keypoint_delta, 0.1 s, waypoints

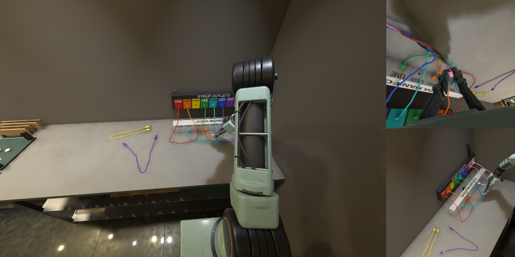R 157 628 591, -43 87 25, -49 0 -87, 14. Base. Head -4 44. Camera 756, 0 69 72, 100 0 0

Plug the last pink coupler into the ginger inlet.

R491495503508500502516500530 B500500500 E501501
